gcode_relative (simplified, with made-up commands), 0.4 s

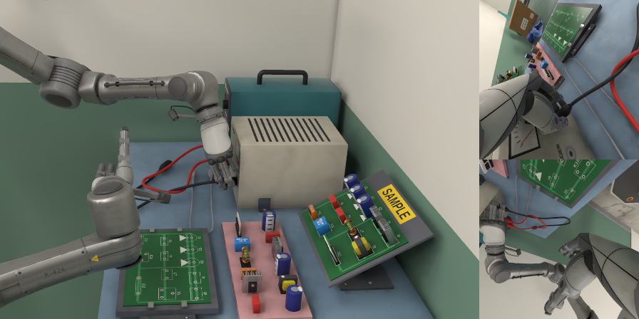R 516 19 224, 6 88 47, -26 47 -84, 104, tips 9 -10 133, 25 112 135, 7 113 135, -11 113 131. L 752 218 69, 38 17 -91, -4 98 17, 20, tips 15 -31 135, 27 -68 136, 7 -67 135, -11 -47 60. Base. Camera 604 -1140 723, 12 91 -40, 99 -11 4

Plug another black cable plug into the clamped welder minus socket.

T2 G91 G1 X-8.3 Y3.3 Z17.9 A-0.5 B0.0 C1.5 S31.1
T2 M100 (thumb) -1.2 4.4 -0.1
T2 M100 (index) -1.0 -3.9 -0.3
T2 M100 (middle) -0.4 -4.1 0.0
T2 M100 (ring) 0.1 2.0 9.1
